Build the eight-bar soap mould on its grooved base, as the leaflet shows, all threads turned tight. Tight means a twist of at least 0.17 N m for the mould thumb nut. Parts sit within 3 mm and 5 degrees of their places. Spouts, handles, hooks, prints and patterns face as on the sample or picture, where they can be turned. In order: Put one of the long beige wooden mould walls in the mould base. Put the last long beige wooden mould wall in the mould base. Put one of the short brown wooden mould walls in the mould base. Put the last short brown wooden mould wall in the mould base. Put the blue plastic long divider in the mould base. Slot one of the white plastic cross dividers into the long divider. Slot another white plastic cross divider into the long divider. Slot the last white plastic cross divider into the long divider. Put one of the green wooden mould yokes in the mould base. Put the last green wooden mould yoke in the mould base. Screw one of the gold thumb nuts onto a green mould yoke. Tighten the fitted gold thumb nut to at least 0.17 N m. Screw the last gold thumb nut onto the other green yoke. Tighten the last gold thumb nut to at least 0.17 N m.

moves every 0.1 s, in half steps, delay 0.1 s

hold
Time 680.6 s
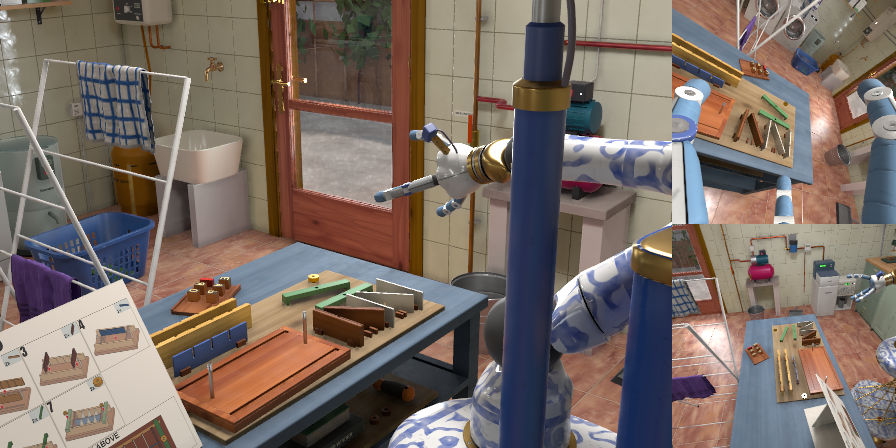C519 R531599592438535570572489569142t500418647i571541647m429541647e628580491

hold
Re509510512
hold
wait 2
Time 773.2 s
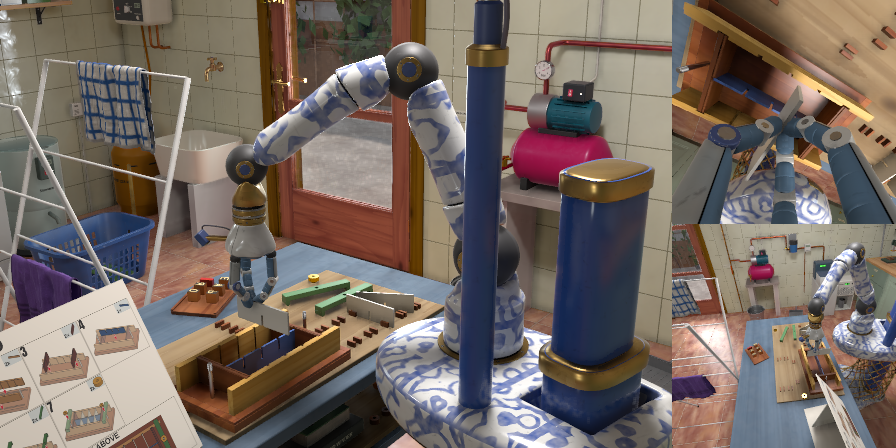C519 R457656597498600496563504578000t500490646i506504645m495504646e529554601

R498530499
R500518500500498500500
R501508498
hold
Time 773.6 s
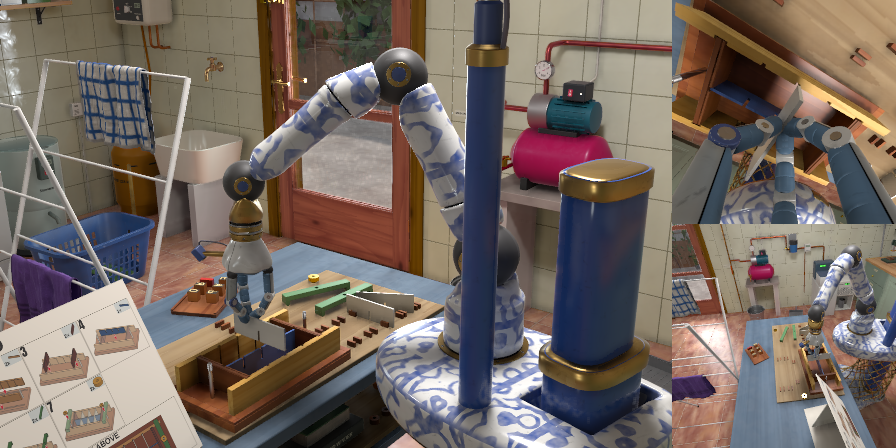C519 R456662596498600496562505578000t500490646i506504645m495504646e525556602

R502500501
hold
hold
hold
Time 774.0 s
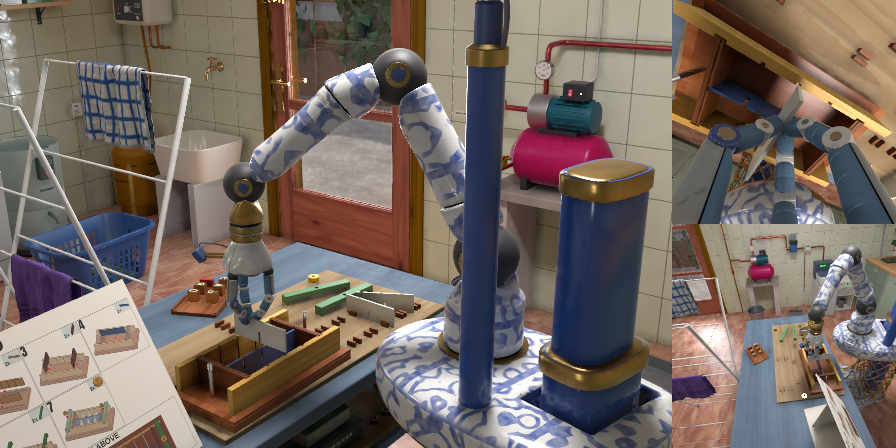C519 R456663596498600496562505578000t500490646i506504645m495504646e525556602

R500502500
R500504500
R500506500
R500506500
R500508500
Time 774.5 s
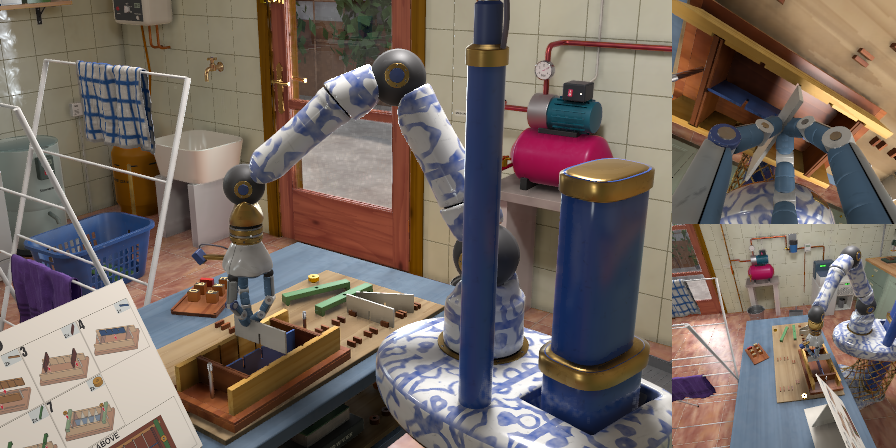C519 R456664596498600496562505578000t500490646i506504645m495504646e525557603

R500508500
R502506501
R502504501
R500502500498502499500
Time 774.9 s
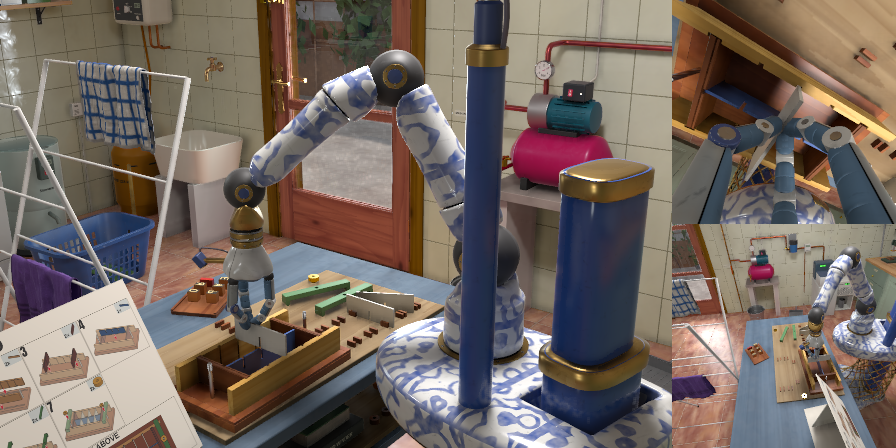C519 R456665596498600496562505578000t500490646i506504645m495504646e524557603

hold
R500500500500500500500
hold
hold
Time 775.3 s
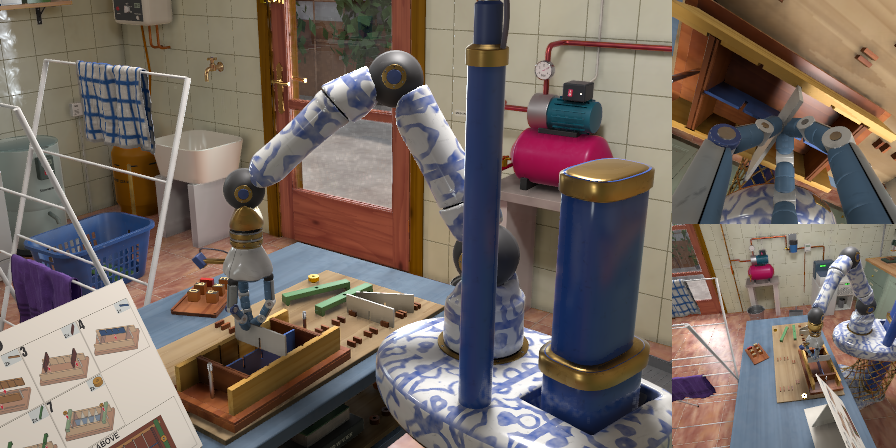C519 R456666596498600495562505578000t500490646i506504645m495504646e524557603

R499502502
R500506500
R500508500
R500510500
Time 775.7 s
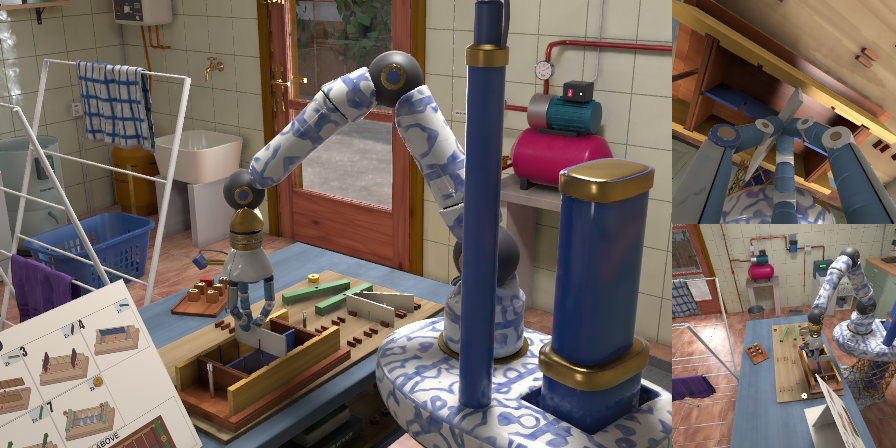C519 R456667596498600495562505578000t500490646i506504645m495504646e524557603

R500510500
R500510500
R500510500
R500510500e497504510
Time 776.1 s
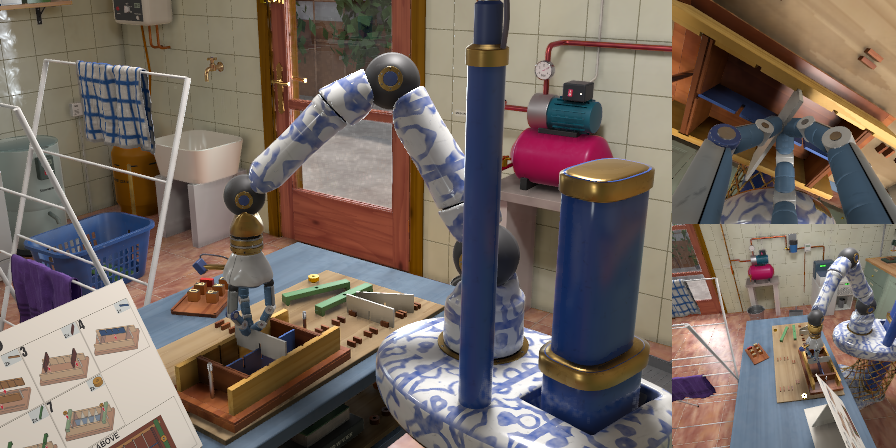C519 R456669596498600495562505578000t500490646i506504645m495504646e522558604

R500510500
R502510501
R500510500
R500510500
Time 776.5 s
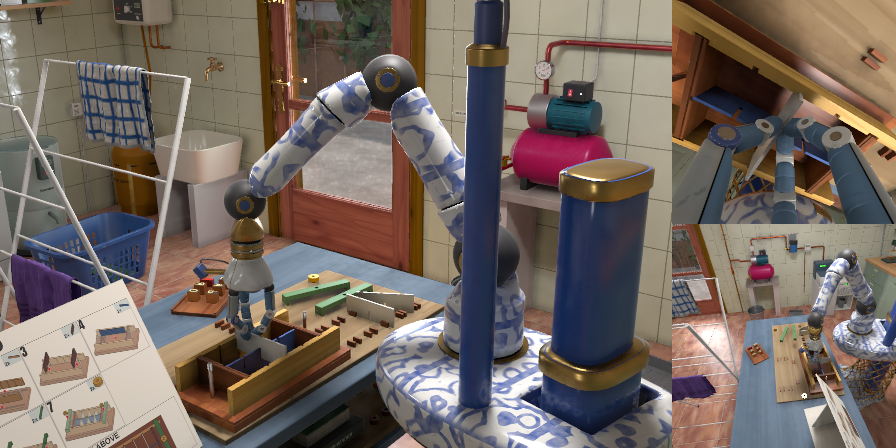C519 R456671596498600495562505578000t500490646i506504645m495504646e521559605

R500510500
R502508501
R502508501
R500510500
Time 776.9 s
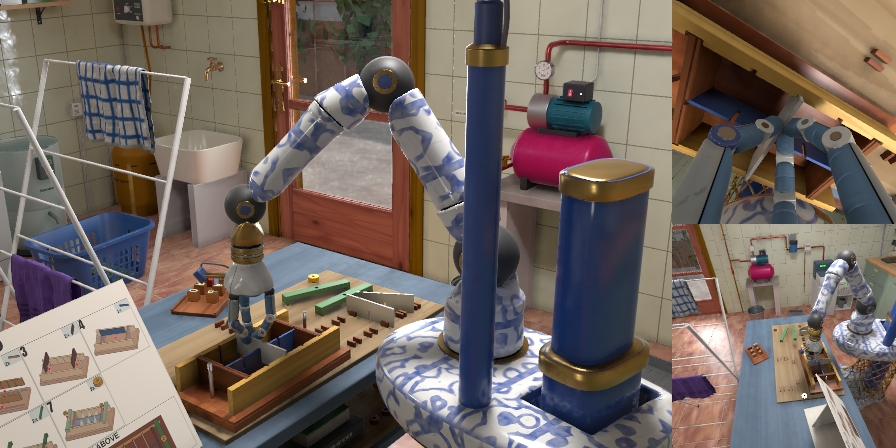C519 R456673596498600495562505578000t500490646i506504645m495504646e520560606

R500512500
R500510500
R500508500
R500508500
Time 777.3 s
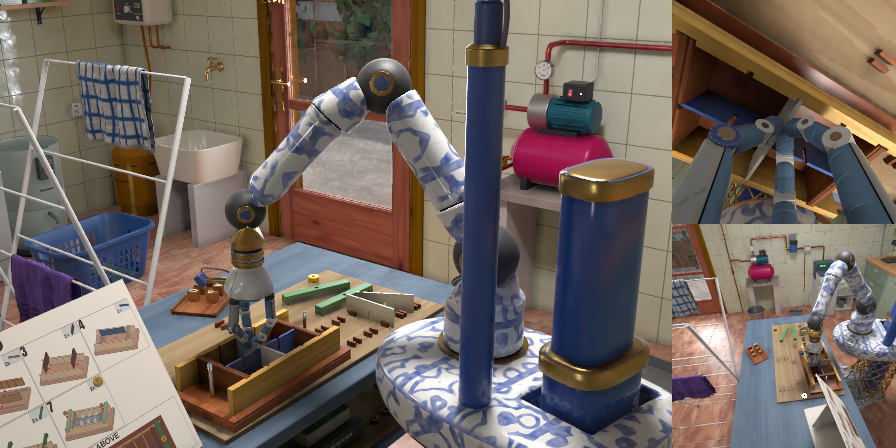C519 R456675596498600495562505578000t500490646i506504645m495504646e519561606

hold
hold
hold
Rt500509495i489493493m511493493
Rt500501500i499500500m501500500
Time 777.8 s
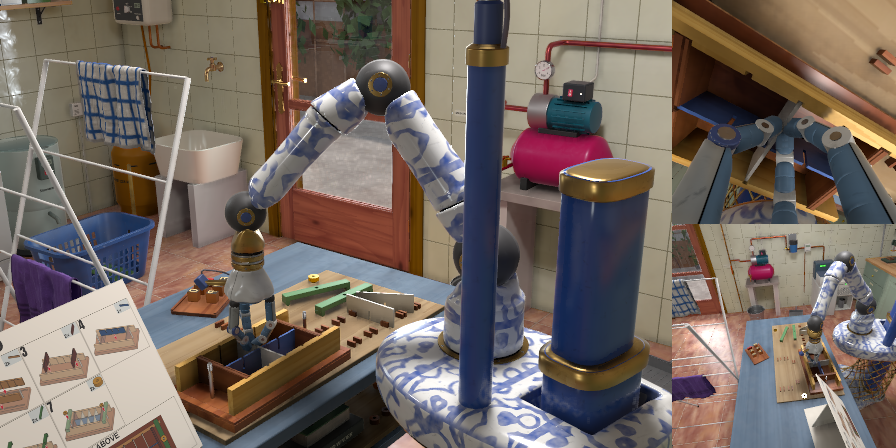C519 R456676596498600495562505578000t500490646i506504645m495504646e519561606

Rt500499500i501500500m499500500
Rt500499500i501501500m499501500
Rt500498499i502501499m498500499
Rt500498499m498501499
hold
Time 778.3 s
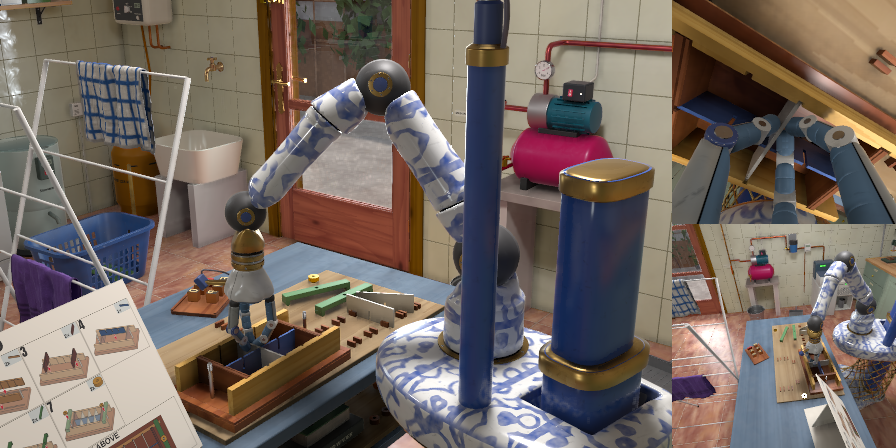C519 R456676596498600495562505578006t500487646i508506646m492506646e519561606

hold
Rt500501500i502501500m497501500
Ri503501501m497501501
Rt500500501
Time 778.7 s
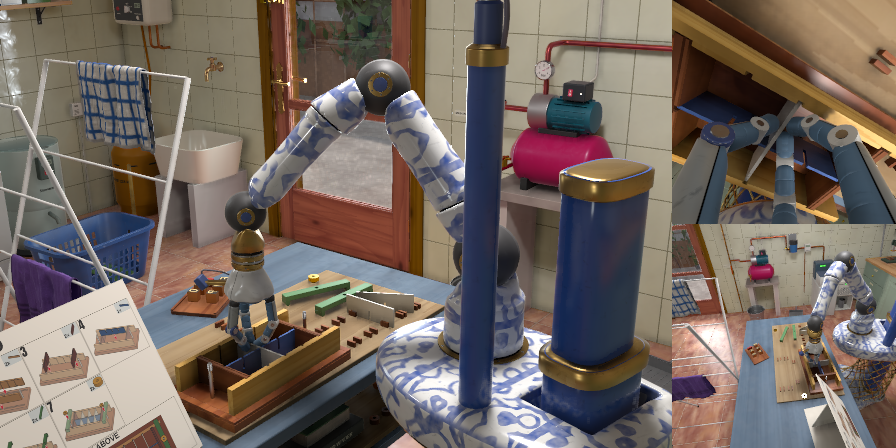C519 R456676596498600495562505578009t500486646i509507645m490507646e519561606

Ri502500501
hold
Rm499500500
hold
R500496500
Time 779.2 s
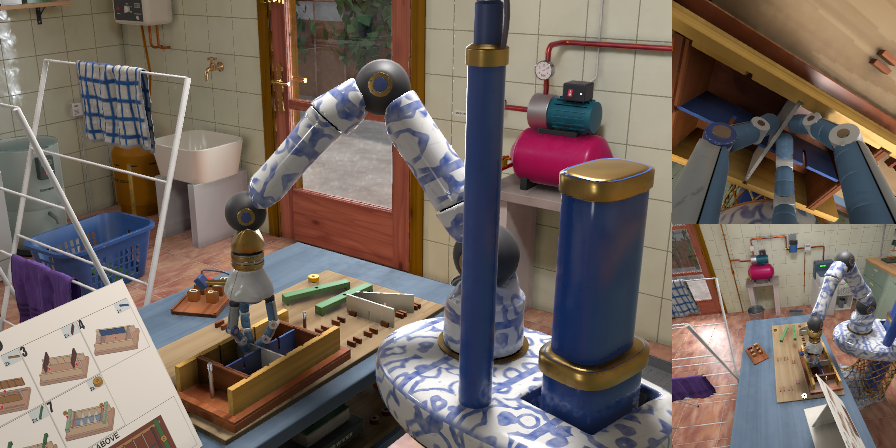C519 R456676596498600495562505578011t500486647i511507646m489507646e519561606

R500488500t500498499i503501500m498501500
R500476500m498501500
R503466502t500496500i505503500m496502500
R505458503
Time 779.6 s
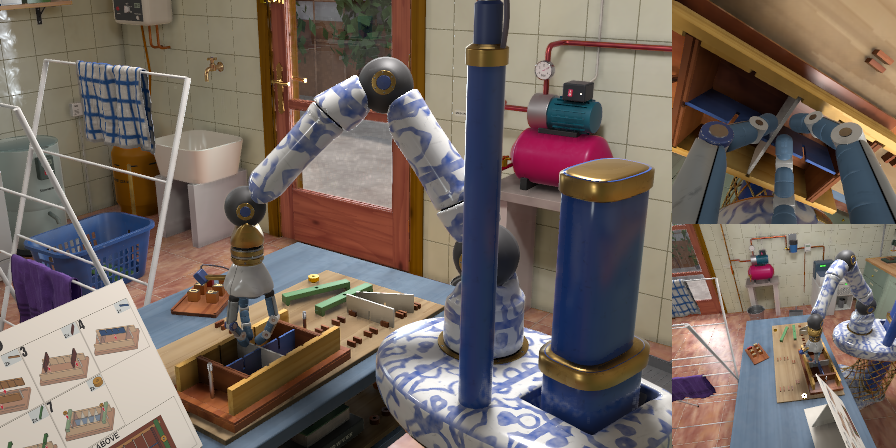C519 R456673596498600495562505578015t500484646i513508646m487508646e520560606

R513454510
R523458520
R538468530t500499500
R552478543501502498500
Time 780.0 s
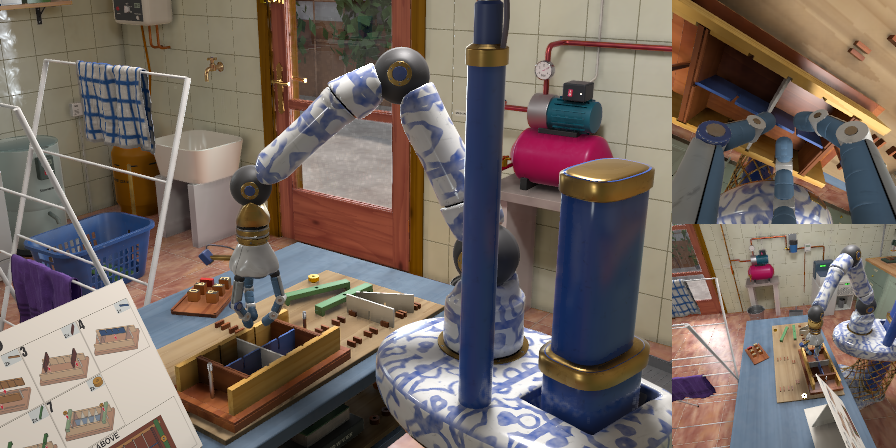C519 R459664599498600495562505578021t500482647i517510646m484509646e526556603

R565490552
R577500559
R581508564501502498500
R585510566
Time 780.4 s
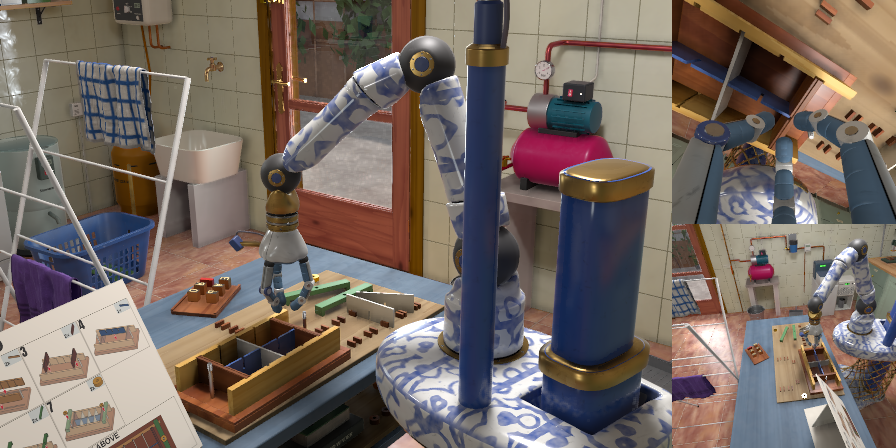C519 R474663610498600496563504577022t500481647i517510646m484509646e537551601

R583510565
R583508565503502499500
R583508565504502497500
R585508566
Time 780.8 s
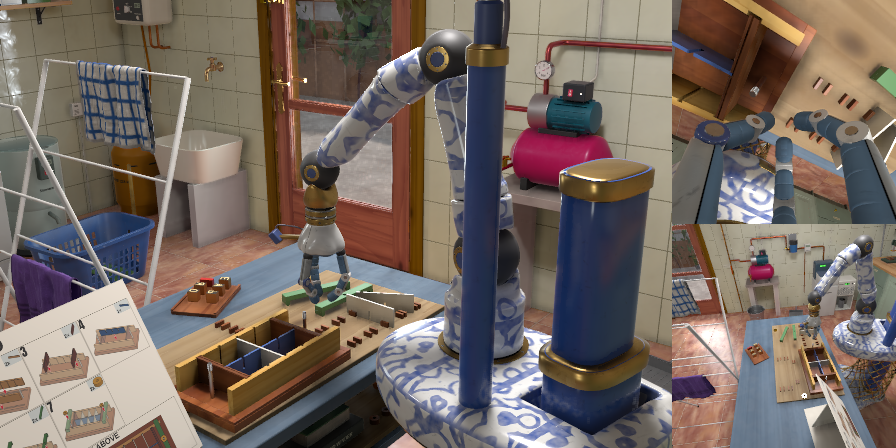C519 R491665624498600497564503577022t500481647i517510646m484509646e546549599

R583510565
R583510565501502498500e526498510
R577512559504502497500
R566518553
